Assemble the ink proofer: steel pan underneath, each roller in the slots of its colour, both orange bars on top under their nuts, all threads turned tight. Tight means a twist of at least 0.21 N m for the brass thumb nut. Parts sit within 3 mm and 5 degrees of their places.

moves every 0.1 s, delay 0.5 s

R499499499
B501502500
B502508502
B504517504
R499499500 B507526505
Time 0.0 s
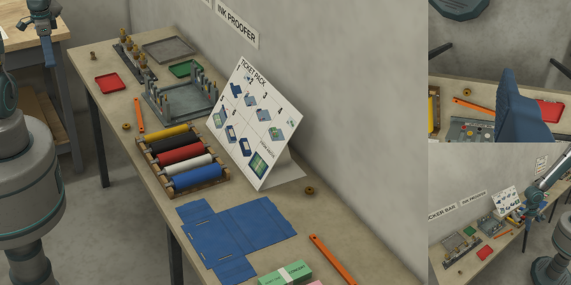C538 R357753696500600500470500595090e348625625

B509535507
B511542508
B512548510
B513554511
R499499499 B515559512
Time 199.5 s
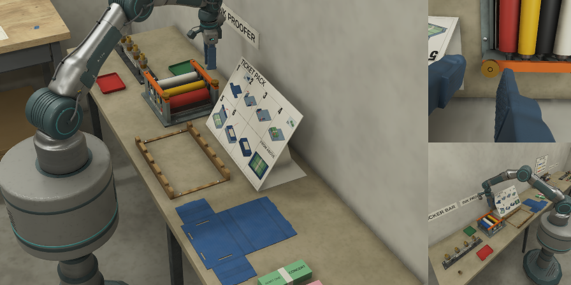C538 R492778730500600500483500599037e432681660

hold
hold
hold
hold
hold
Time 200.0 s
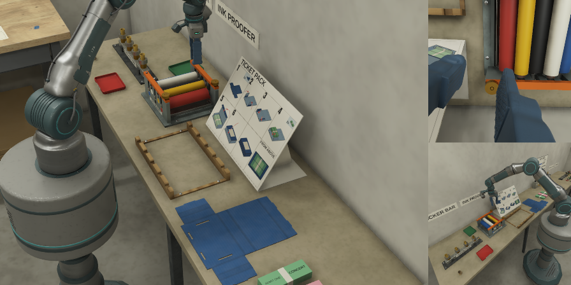C538 R482773725500600500483500599037e426673655

hold
hold
hold
hold
hold
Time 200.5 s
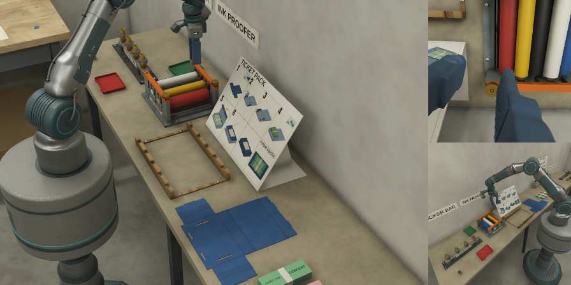C538 R481772724500600500483500599037e426672655

hold
hold
hold
hold
hold
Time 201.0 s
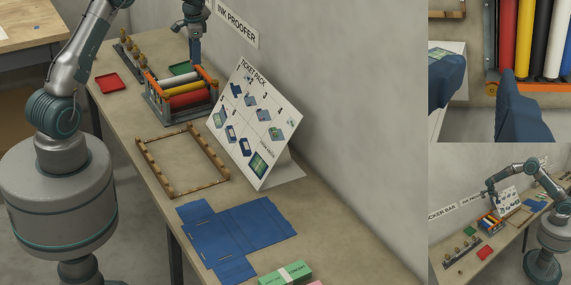C538 R481772724500600500483500599037e426672655

done
